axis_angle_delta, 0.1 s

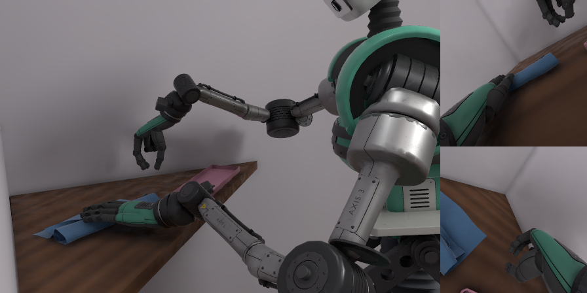R 579 -159 955, -1 -1 -100, 99 -16 0, 20, tips 15 30 124, 24 64 125, 6 64 125, -10 40 66, -21 39 59. L 555 75 845, 46 -15 -88, -87 14 -48, 30, tips 55 -104 75, 27 -143 96, 5 -154 101, -17 -145 97, -40 -125 83. Base. Camera 178 890 1234, 20 -96 -21, -98 -20 -2

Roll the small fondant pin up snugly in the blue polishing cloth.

right position: 0.0 0.0 0.0; gripper: 2.0; thumb: 0.0 0.0 0.0; index: 0.0 0.0 0.0; middle: 0.0 0.1 0.0; ring: 0.0 0.0 0.0; little: 0.1 0.0 -0.1
left position: 3.5 -0.6 -0.1; rotation: -0.35 0.67 0.65 0.7; gripper: 3.0; thumb: 0.0 0.0 0.0; index: 0.0 0.0 0.0; middle: 0.0 0.1 0.1; ring: -0.1 0.1 0.1; little: -0.1 0.2 0.2
base: 0.0 0.0 0.0
